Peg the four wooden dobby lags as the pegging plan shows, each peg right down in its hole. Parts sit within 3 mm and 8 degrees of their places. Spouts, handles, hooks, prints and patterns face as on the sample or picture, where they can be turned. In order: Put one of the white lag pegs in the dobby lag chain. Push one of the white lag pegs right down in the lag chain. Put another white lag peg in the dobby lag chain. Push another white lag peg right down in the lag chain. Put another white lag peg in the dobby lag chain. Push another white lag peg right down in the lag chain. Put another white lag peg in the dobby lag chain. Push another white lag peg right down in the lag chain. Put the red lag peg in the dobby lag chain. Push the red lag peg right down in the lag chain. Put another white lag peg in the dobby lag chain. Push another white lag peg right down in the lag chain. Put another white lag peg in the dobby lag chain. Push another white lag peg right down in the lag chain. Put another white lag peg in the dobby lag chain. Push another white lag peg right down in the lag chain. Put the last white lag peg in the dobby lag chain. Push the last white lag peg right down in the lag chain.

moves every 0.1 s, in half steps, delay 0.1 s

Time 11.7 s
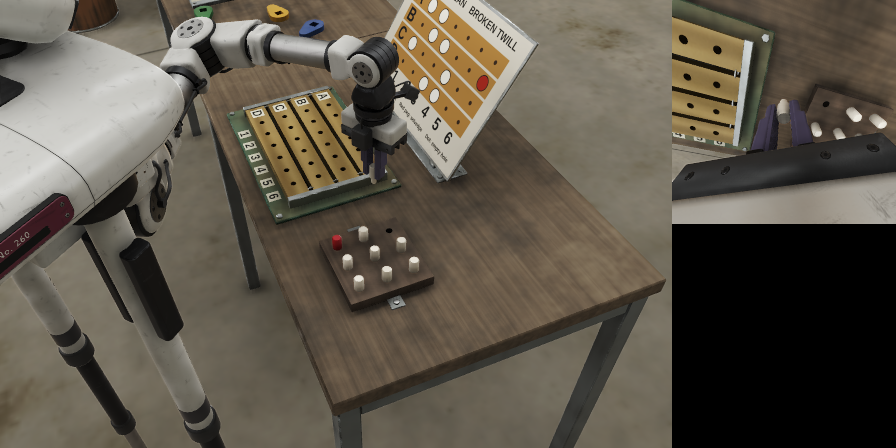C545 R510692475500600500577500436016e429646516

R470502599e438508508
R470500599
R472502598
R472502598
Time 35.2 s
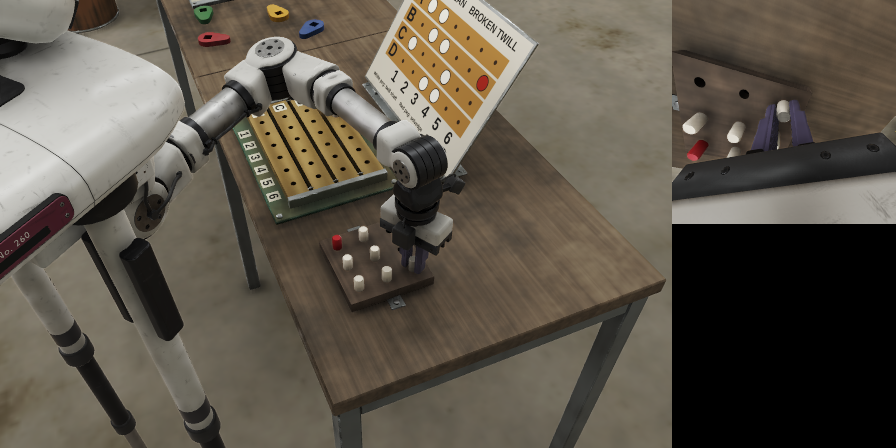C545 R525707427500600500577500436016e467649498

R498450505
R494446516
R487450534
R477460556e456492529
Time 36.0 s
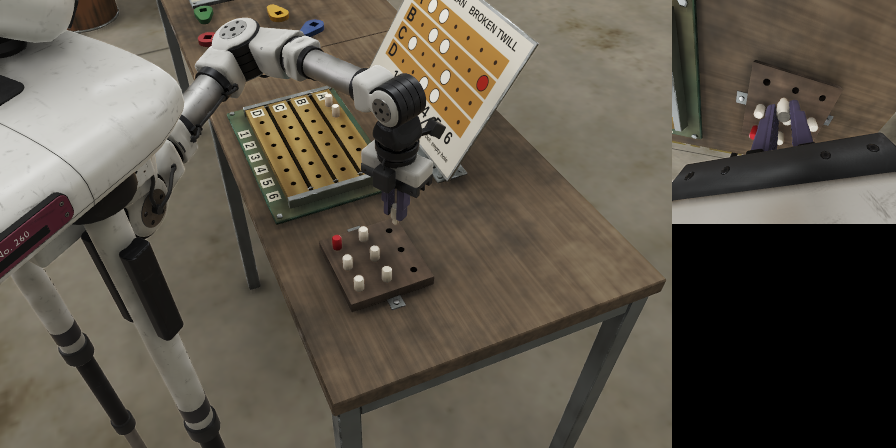C545 R517692447500600500577499436016e452644507

R459500598
R457500599
R457502599
R459502598
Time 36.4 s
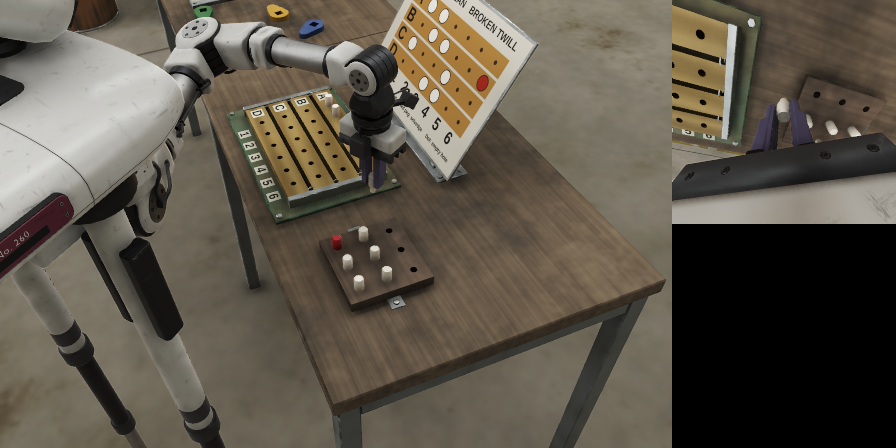C545 R508692468500600500577499436016e433646515

R461500597e419494510
R458500596e420478503
R458500596e426486501
R459502598
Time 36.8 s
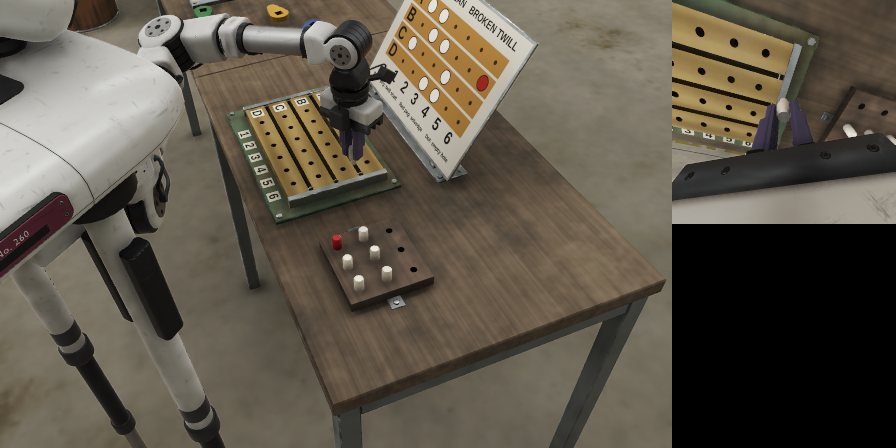C545 R500692489500600500577500436016e416646517

R459502598
R459500598
R459500598
R459502598
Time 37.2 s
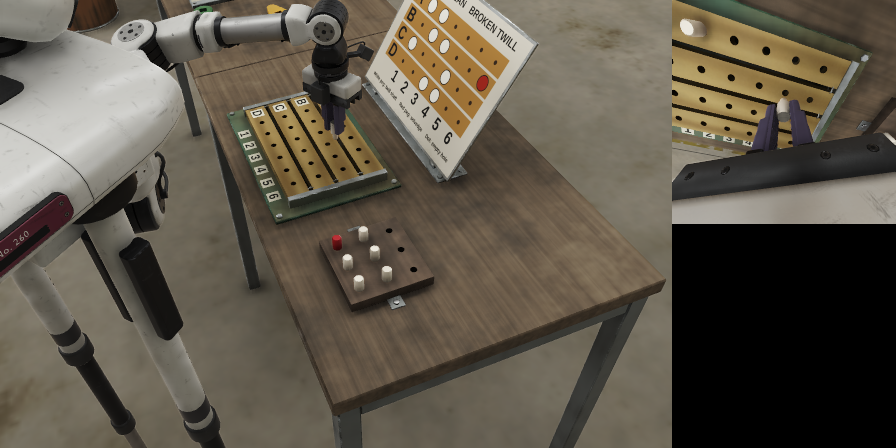C545 R491692510500600500577500436016e402647517

R459502598
R461508593
R465518582
R472526563
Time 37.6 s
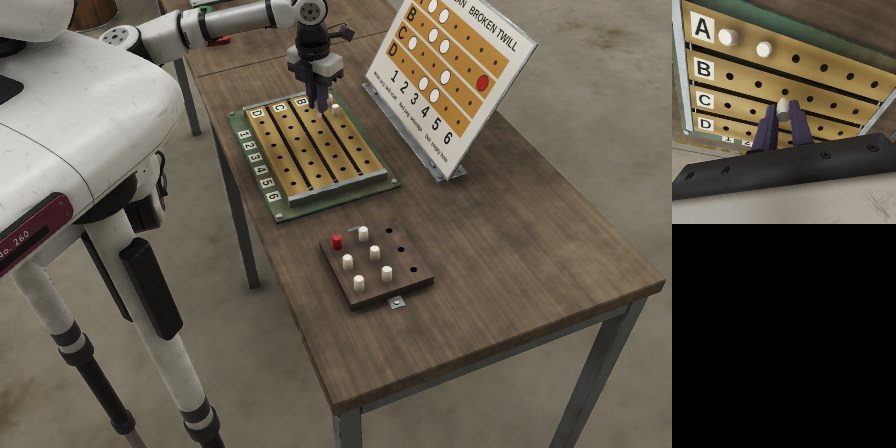C545 R483693531500600500577500436016e395649516

R483528541
R492520521
R497510508
hold
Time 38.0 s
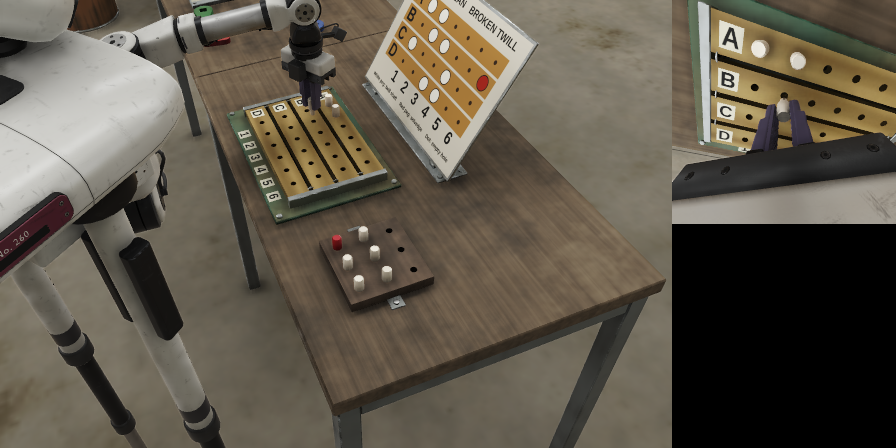C545 R480698539500600500577500436016e392652516

hold
hold
R501512497
R501524497
R502526499
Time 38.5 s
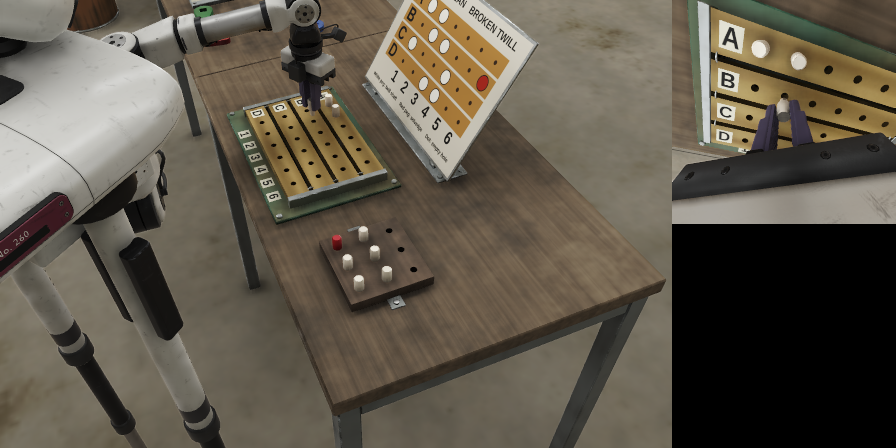C545 R480698538500600500577500436016e392653516

R500520500
R500522500
R500528500
R500542500
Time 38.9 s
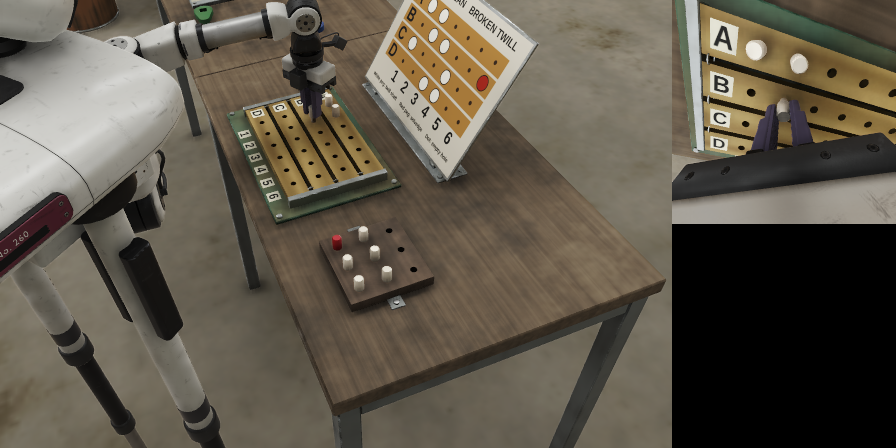C545 R480703538500600500577500436016e392655516

R500542500
R500526500
R500510500
R500506500
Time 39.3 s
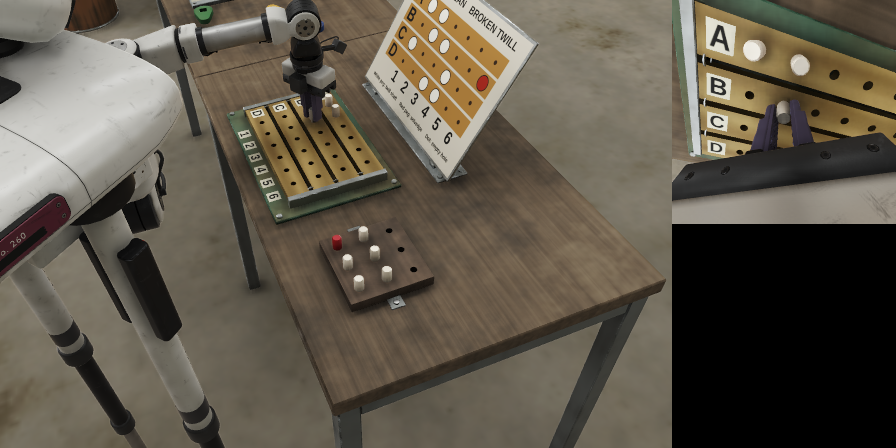C545 R480705538501600501577500436017e391656516

hold
hold
R500506500498502501510
R500506500498502501508
hold
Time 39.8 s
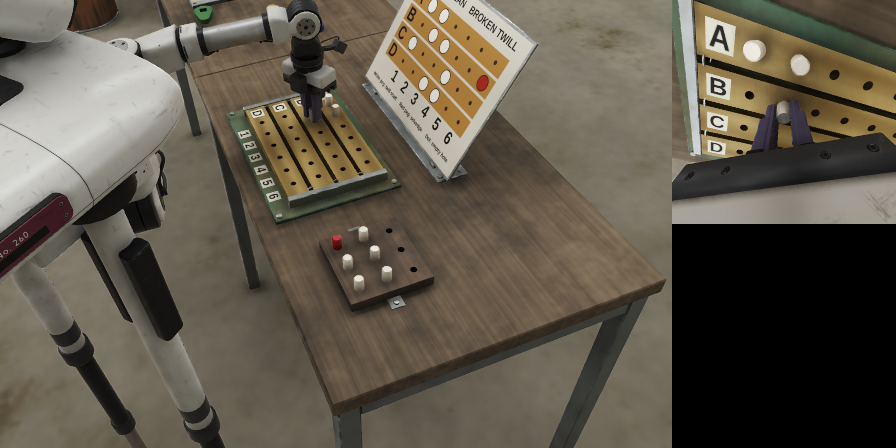C545 R480705538500600500577500436016e391656516

R500506500500500500500
hold
R499498498
R500482500
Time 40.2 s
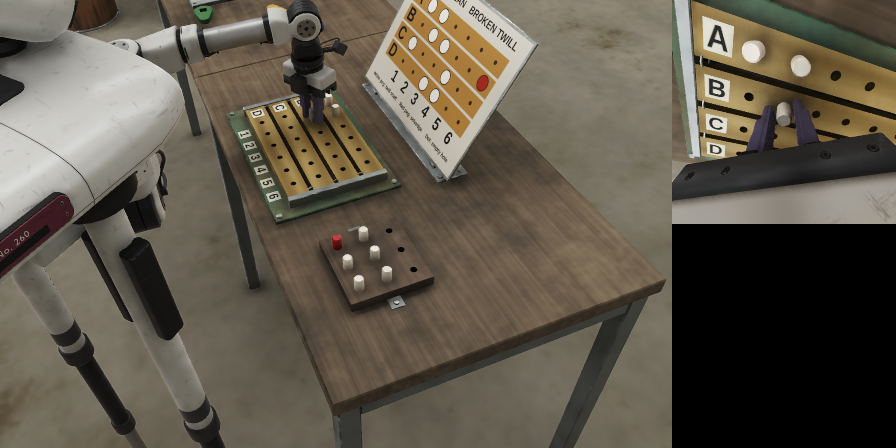C545 R480706538500600500577500436024e391656516

R499454503
R500450500
R500472500
hold
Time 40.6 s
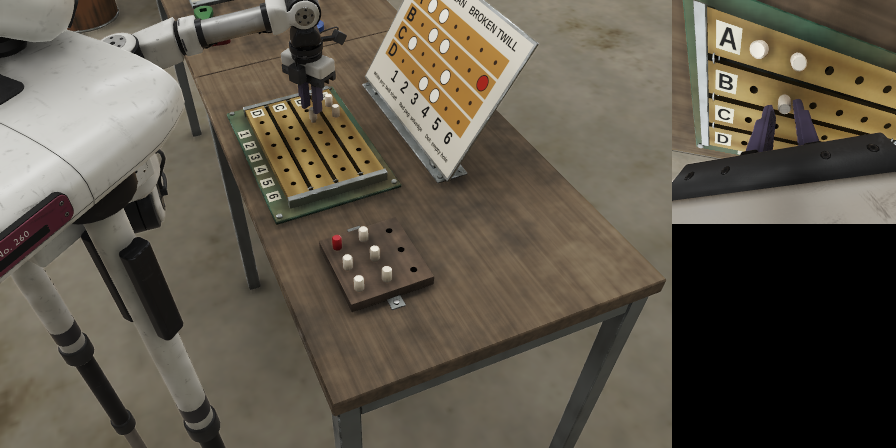C545 R480700538500600500577500436024e392652516

hold
R500502500500500500476
hold
hold
hold
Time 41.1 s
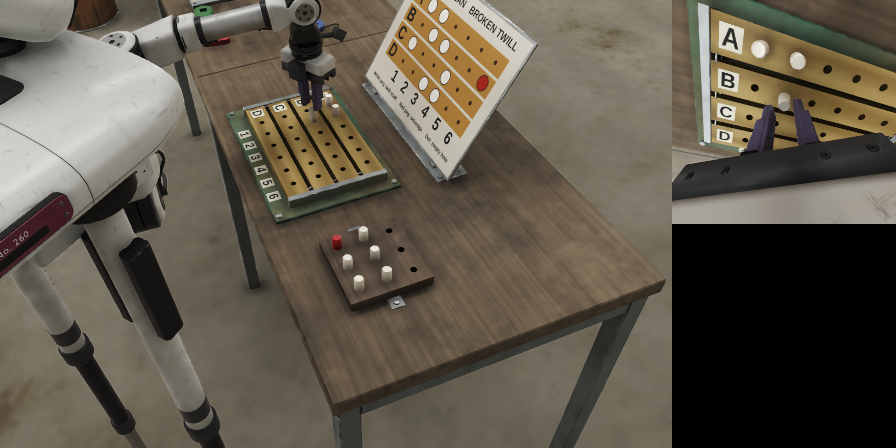C545 R480698538500600500577500436024e392652516

hold
hold
R500504500
R500512500
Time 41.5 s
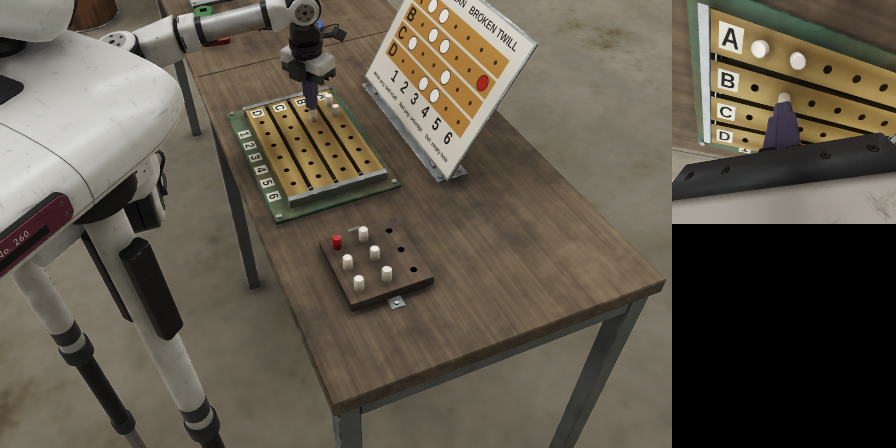C545 R480698538500600500577500436000e392652516

R500518500
R500522500
R500530500
R500538500
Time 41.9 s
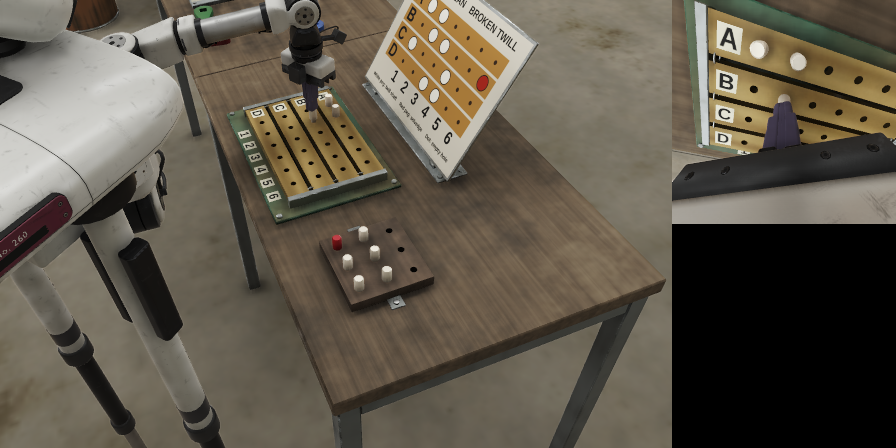C545 R480699538501600501577500436000e392653516

R500548500
R500558500
R498556501
R502504504500500500510
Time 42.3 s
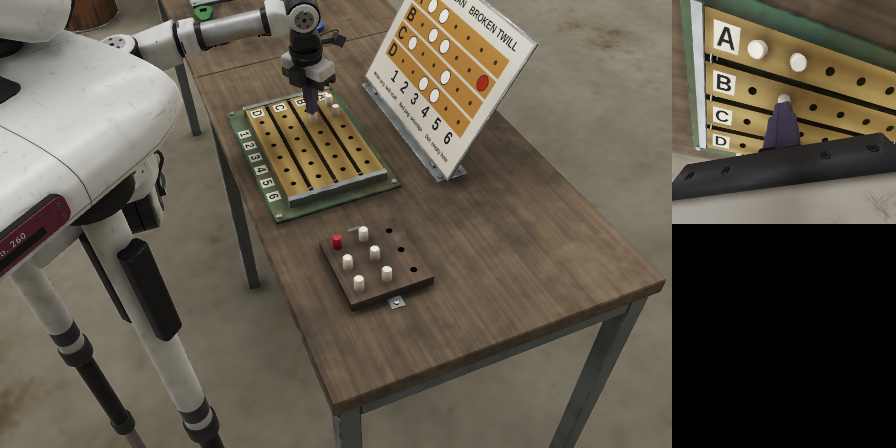C545 R480701538501600501577500436000e391654516

R502504504500500500505
hold
hold
hold
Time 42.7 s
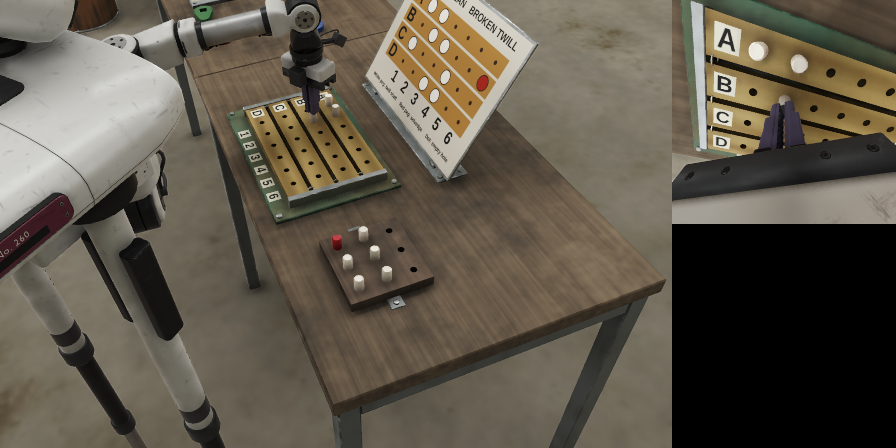C545 R480701539501600501577500436001e391654516

R501492497498500501500
R503480492
R508470474
R513472450500500500533
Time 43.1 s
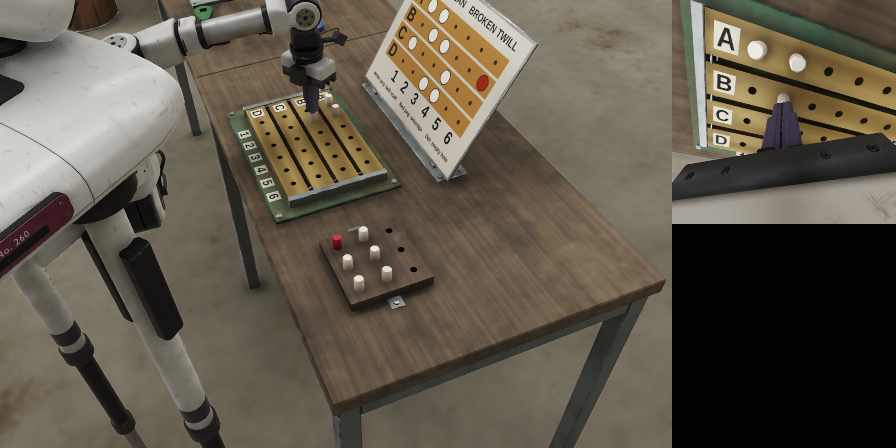C545 R480700538500600500577500436000e392653516

R520484427
R526494411
R527498404
R526500402
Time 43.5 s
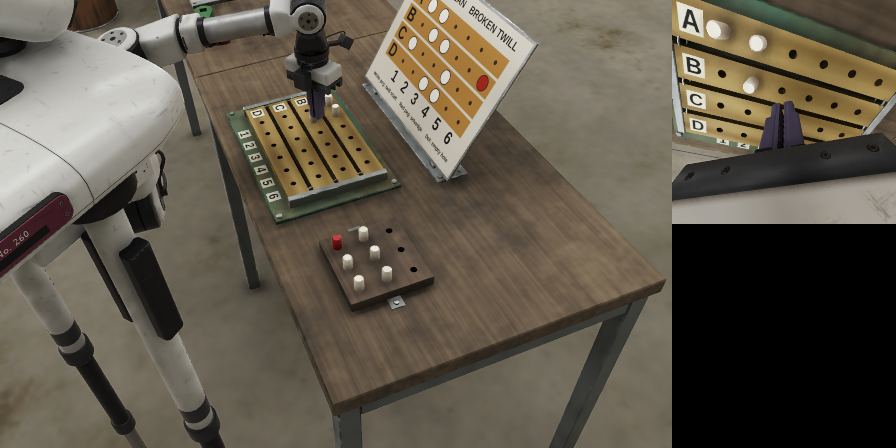C545 R483696526500600500577500436003e393650516

R526500402
R527502404
R527502404
R527500404
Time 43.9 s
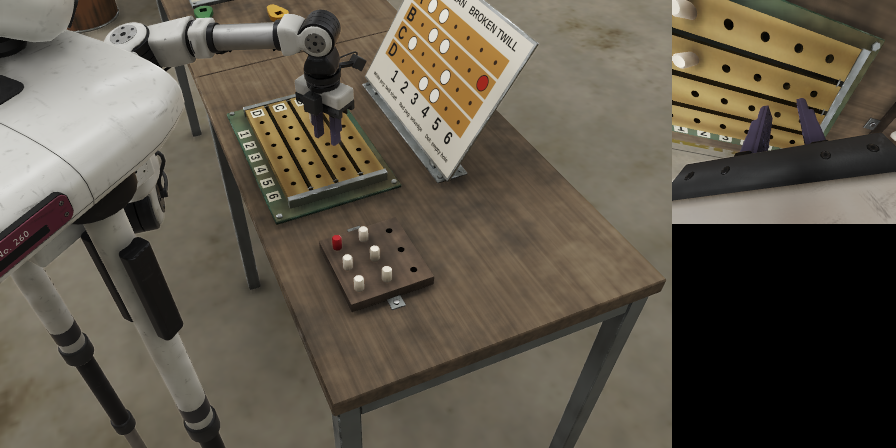C545 R489696503500600500577500436033e400648517

R527500404
R527500404
R527500404
R529500403
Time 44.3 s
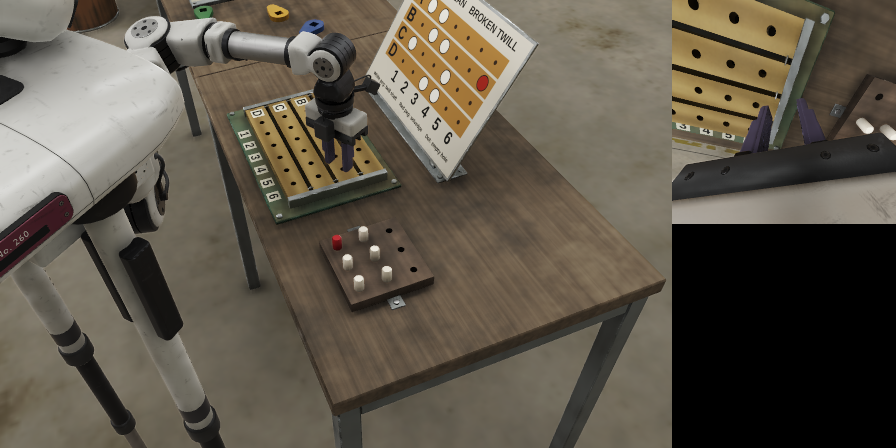C545 R494696485500600500577500436033e411646517

R529500403
R527502404
R525512410
R523526419
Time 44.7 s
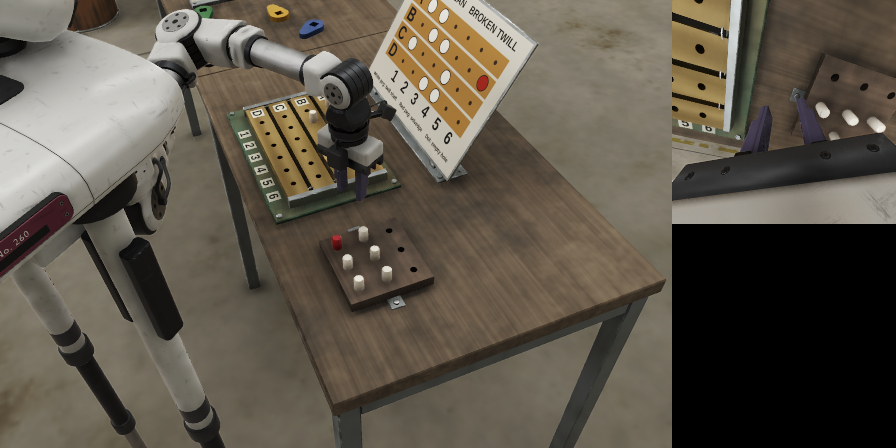C545 R500696461500600500577500436033e427643515

R516540442
R510546465500500500500
R504546485
R502538495
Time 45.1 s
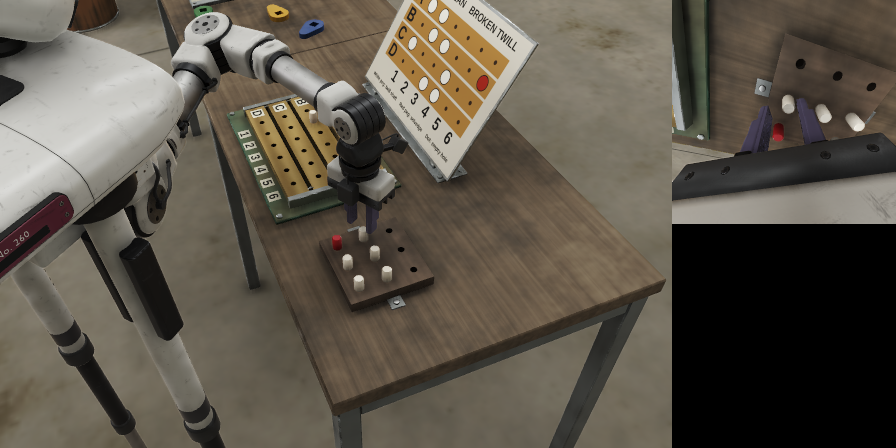C545 R503702449500600500577500436033e439644512

R500522500
hold
hold
hold
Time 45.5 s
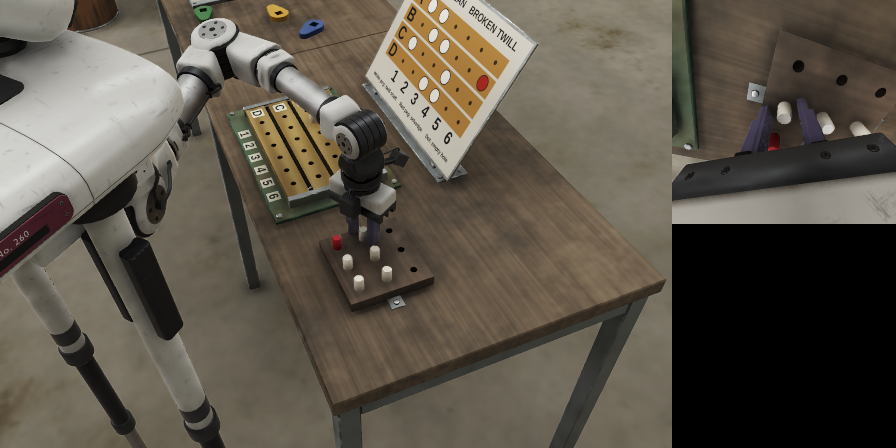C545 R504709448500600500577500436033e440646513

R498500501500500500467
hold
R500500500
hold
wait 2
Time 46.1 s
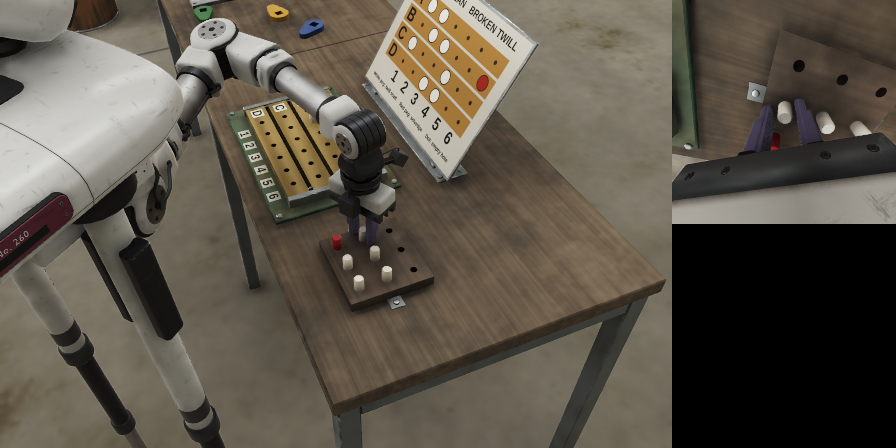C545 R504709448500600500577500436021e440646513

hold
hold
R500492500
R500478500
R499462503
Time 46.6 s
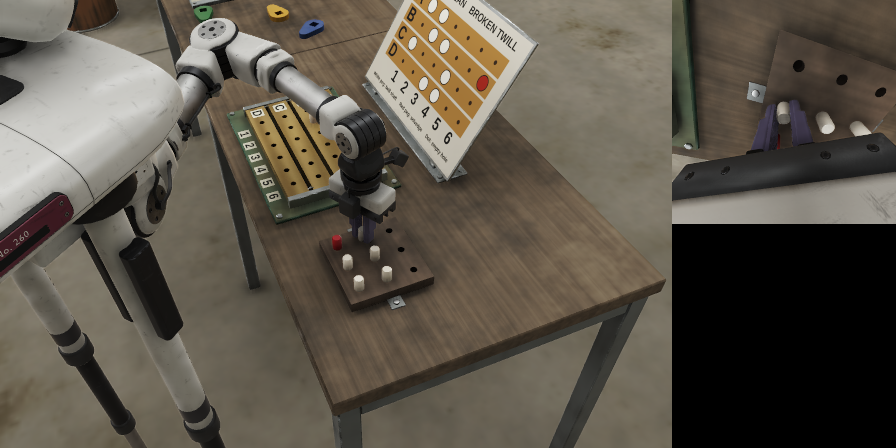C545 R504708448500600500577500436016e440646513

R500450504
R497448517
R492450535
R483460558
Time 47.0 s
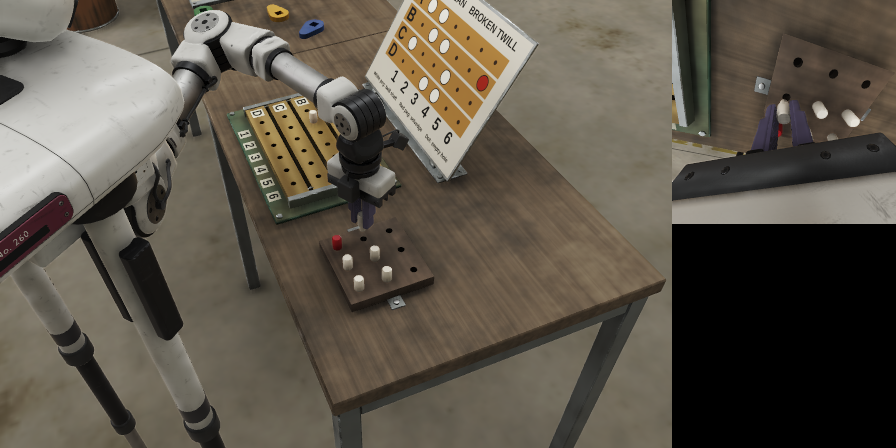C545 R504700448500600500577500436016e438642512

R477474581
R475486595
R475496599
R475502599
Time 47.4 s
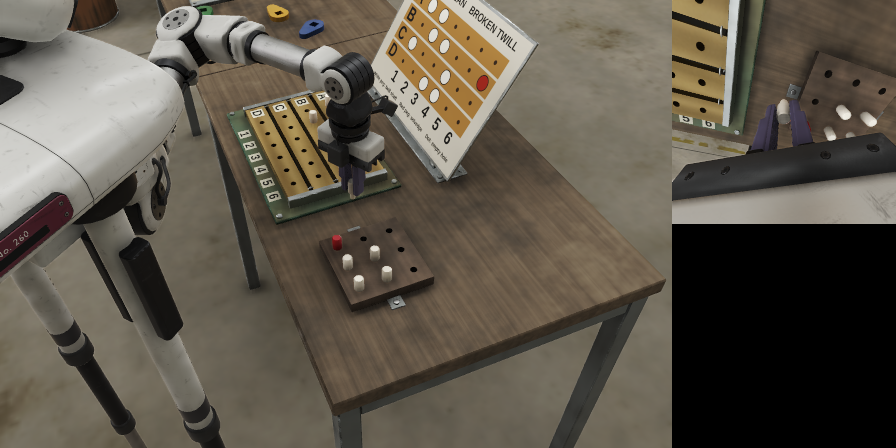C545 R499692465500600500577500436016e424642516

R474502598
R474502598
R474502598
R474502598
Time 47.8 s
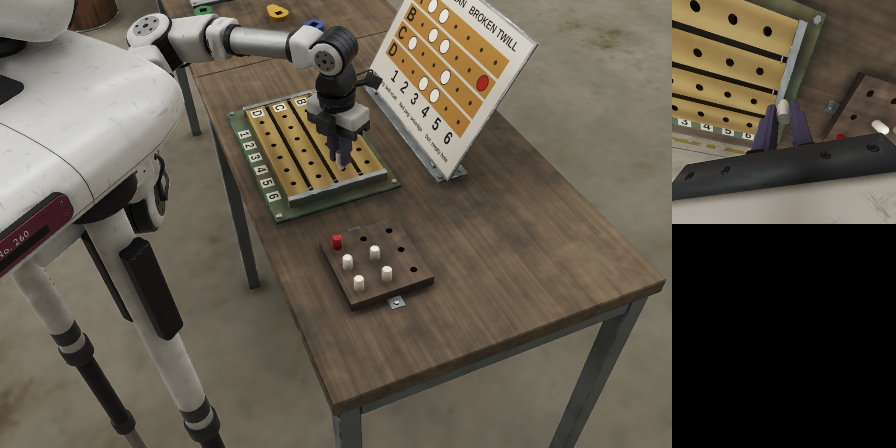C545 R494692486500600500577500436016e409645517

R474502598
R472502598
R473502600
R476508592500500500500
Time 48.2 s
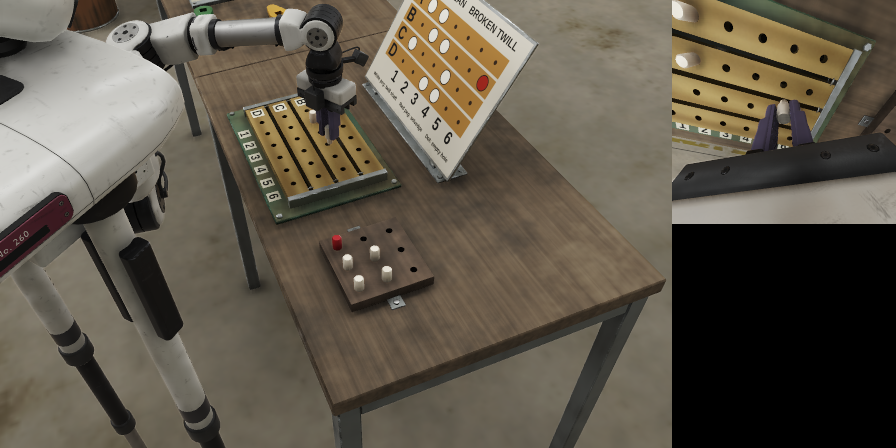C545 R490693505500600500577500436016e399648517

R479520584
R484526567
R489528543
R494520520
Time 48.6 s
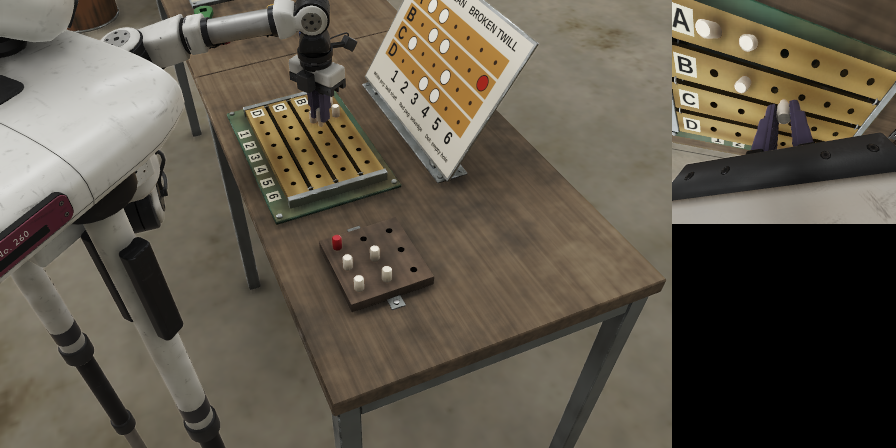C545 R484696525500600499577500436016e394651517

R499510507
hold
R500500500
hold
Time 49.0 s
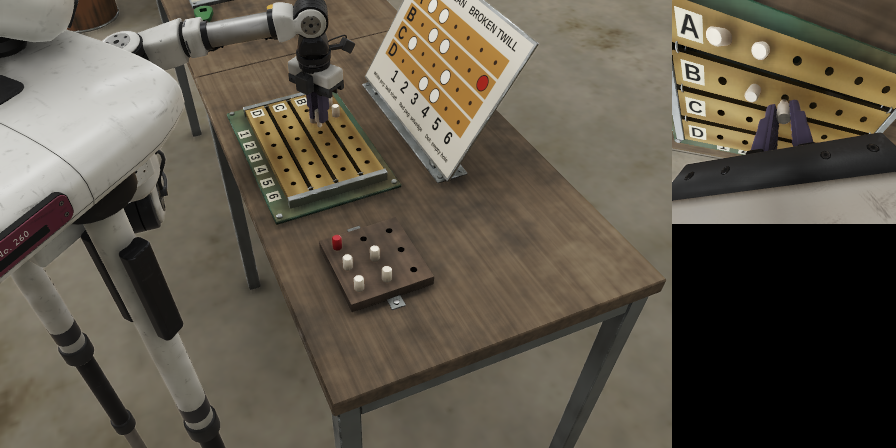C545 R484699528500600500577500436016e394652517

R500506500
R501516497
R501522497
R501520497
R500520500
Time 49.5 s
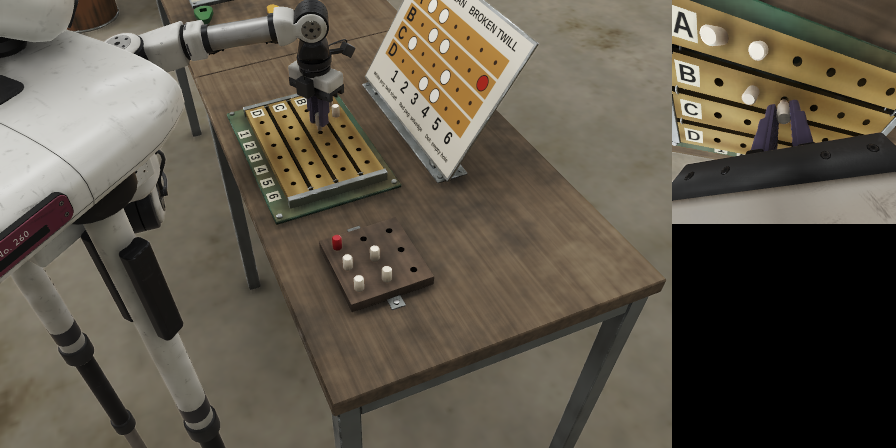C545 R484702528500600500577500436016e394654517

R500526500
R500534500
R500542500
R500536500
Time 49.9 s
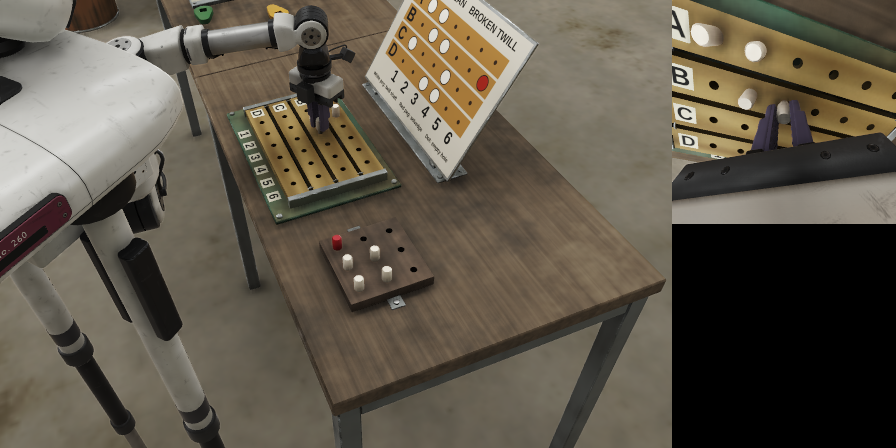C545 R484705528501600501577500436016e393655517

R500516500
R500506500
hold
hold
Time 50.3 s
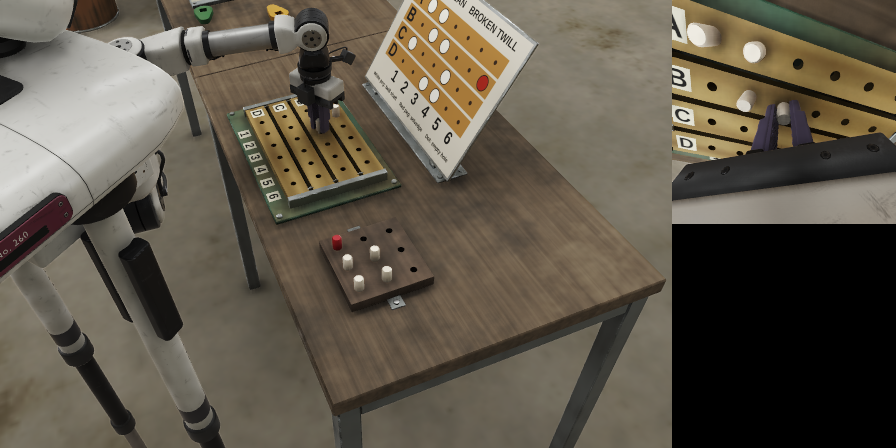C545 R484706528500600500577500436016e393655517

R500506500500500500510
R500506500500500500508
hold
hold
hold
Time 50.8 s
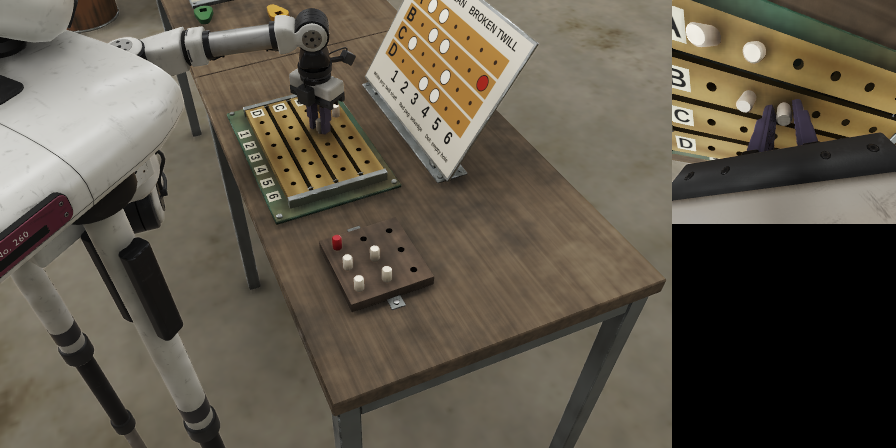C545 R484706528500600500577500436024e393656517

hold
R500494500
R498468501e504492500
R497446499
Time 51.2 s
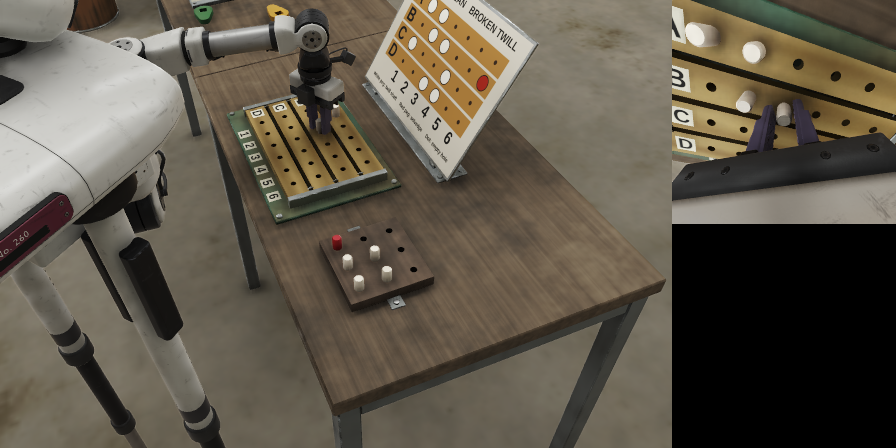C545 R484706528500600500577500436024e393656517

R497458499
hold
hold
R500500500498500501476
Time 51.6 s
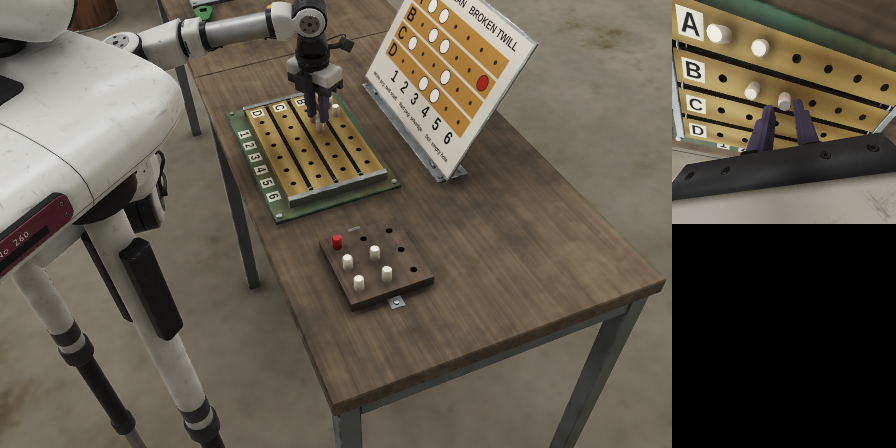C545 R483698528500600500577500436024e393653517

hold
hold
hold
hold
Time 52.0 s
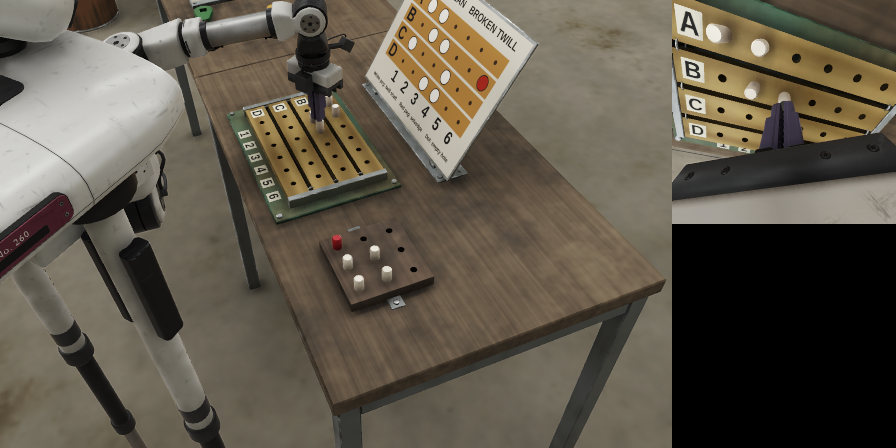C545 R483698528500600499577500436000e394653517

hold
R500502500
R500508500
R500516500
R500520500
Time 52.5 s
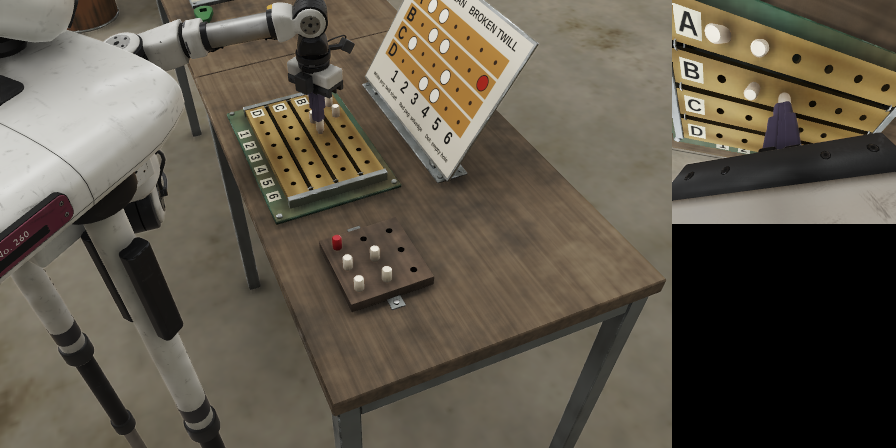C545 R483699528500600500577500436000e394653517

R500524500
R500534500
R500544500
R500552500
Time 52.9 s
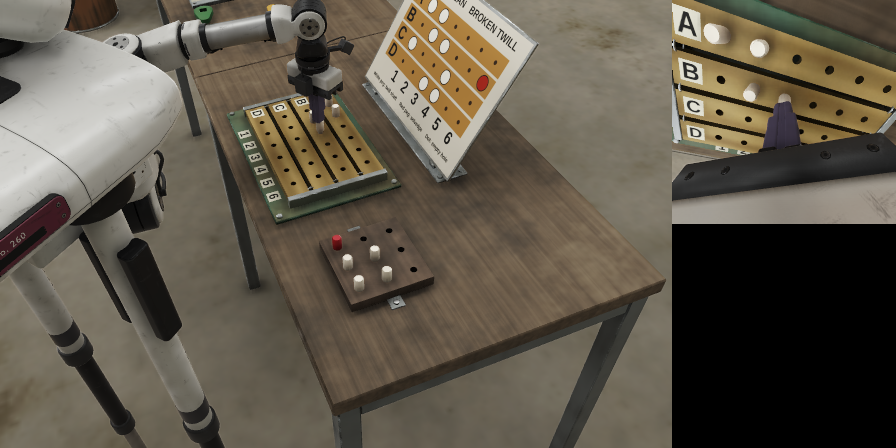C545 R483700528501600500577500436000e393654517

R500554500
R500550500
hold
R500530500
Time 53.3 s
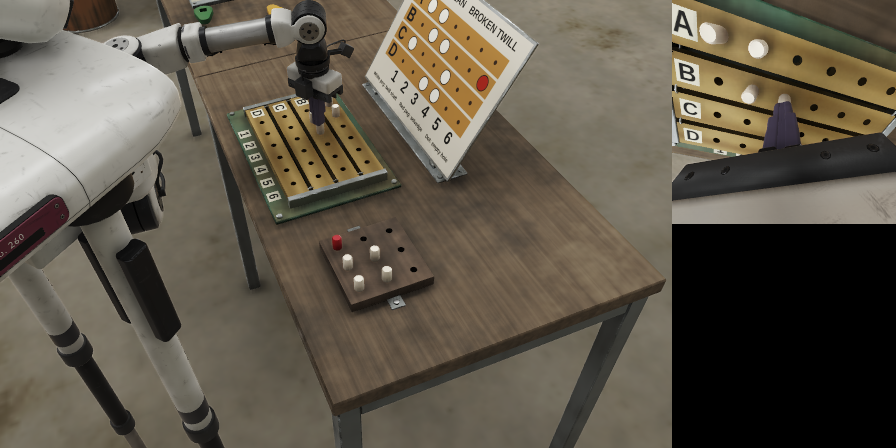C545 R483701528501600501577500436000e393655517

R500510500
R500504500
hold
hold
R500492500
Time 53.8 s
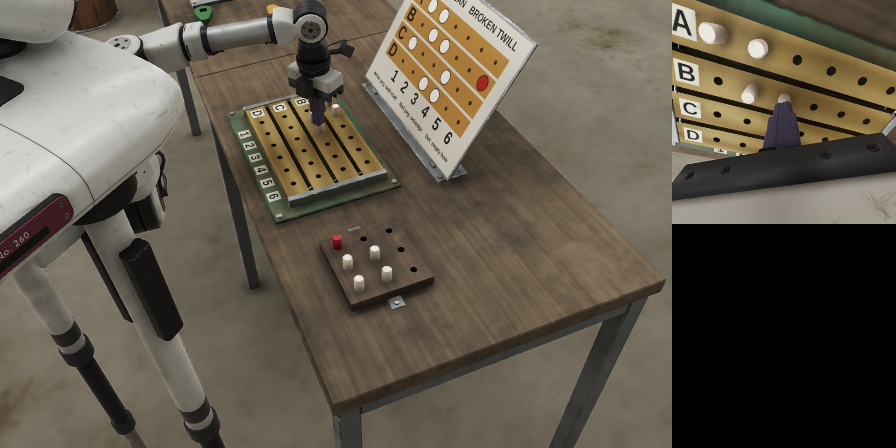C545 R483701528500600500577500436000e393654517

R501480493
R503472472
R505472447502500499533
R509482423
